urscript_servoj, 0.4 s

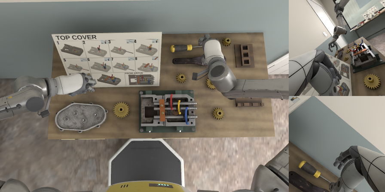R joints 78 65 -121 117 -6 -55 125, 638 -252 138, 30 -1 -95, 95 3 30, 46, tips 13 19 134, 26 82 135, 7 82 136, -11 43 71. L joints 62 89 -85 136 116 -13 -42, 458 209 195, 7 -33 -94, -30 89 -34, 0, tips 22 -48 87, 19 -51 134, 6 -47 80, -11 -43 72. Torso joints 813. Base. Camera 273 -6 1051, 18 1 -98, -1 -100 -1
servoj([1.3621, 1.1422, -2.1032, 2.0401, -0.1094, -0.9685, 2.1820]) # right
rq_move(141) # right
set_thumb([0.013, 0.019, 0.134]) # right
set_index([0.026, 0.082, 0.135]) # right
set_middle([0.007, 0.082, 0.136]) # right
set_ring([-0.011, 0.043, 0.071]) # right
servoj([1.0751, 1.5469, -1.4752, 2.3710, 2.0219, -0.2201, -0.7393]) # left
rq_move(255) # left
set_thumb([0.022, -0.048, 0.087]) # left
set_index([0.019, -0.051, 0.134]) # left
set_middle([0.006, -0.047, 0.080]) # left
set_ring([-0.011, -0.043, 0.072]) # left
set_torso([0.813])
set_base([0.000, 0.000, 0.0000])

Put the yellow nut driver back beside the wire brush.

servoj([1.1580, 1.3710, -2.0994, 2.1311, -0.6562, -1.1376, 2.3833]) # right
set_ring([-0.011, 0.044, 0.070]) # right
servoj([1.0761, 1.5450, -1.4770, 2.3690, 2.0197, -0.2198, -0.7380]) # left
set_index([0.019, -0.052, 0.135]) # left
set_middle([0.007, -0.047, 0.080]) # left
set_ring([-0.011, -0.043, 0.071]) # left
set_torso([0.815])
set_base([0.000, 0.000, -0.0002])
